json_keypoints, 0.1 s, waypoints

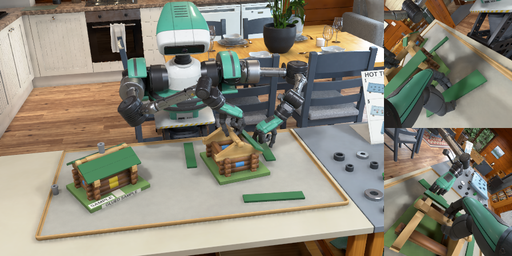R 518 118 965, 0 1 -100, -15 99 1, 15, tips 15 31 124, 23 62 126, 6 62 125, -10 43 56, -22 42 51. L 418 277 844, 1 0 -100, 3 100 0, 35, tips 15 -22 124, 24 -72 126, 6 -72 126, -10 -40 66, -21 -39 60. Base. Camera 1853 -193 1627, -90 11 -42, 14 99 -4
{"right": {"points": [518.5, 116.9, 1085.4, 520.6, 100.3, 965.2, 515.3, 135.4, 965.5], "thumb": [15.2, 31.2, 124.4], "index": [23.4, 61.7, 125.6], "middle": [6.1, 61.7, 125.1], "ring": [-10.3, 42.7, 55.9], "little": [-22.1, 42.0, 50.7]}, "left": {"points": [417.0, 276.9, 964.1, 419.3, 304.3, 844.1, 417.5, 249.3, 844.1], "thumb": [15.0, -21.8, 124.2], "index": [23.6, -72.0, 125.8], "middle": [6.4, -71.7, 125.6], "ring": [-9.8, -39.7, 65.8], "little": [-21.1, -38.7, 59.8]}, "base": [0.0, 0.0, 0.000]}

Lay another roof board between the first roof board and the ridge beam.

{"right": {"points": [517.6, 116.0, 1080.9, 519.9, 107.5, 960.8, 516.6, 128.3, 961.1], "thumb": [16.9, 44.0, 120.9], "index": [22.4, 54.8, 123.2], "middle": [5.4, 56.7, 122.8], "ring": [-10.7, 42.2, 55.7], "little": [-21.7, 42.0, 50.6]}, "left": {"points": [418.3, 275.9, 964.4, 419.3, 295.6, 844.6, 418.1, 258.4, 844.2], "thumb": [14.9, -25.5, 124.2], "index": [23.6, -66.4, 125.8], "middle": [6.4, -70.7, 124.6], "ring": [-9.8, -39.8, 65.8], "little": [-20.8, -38.6, 59.9]}, "base": [0.3, -0.4, 0.000]}
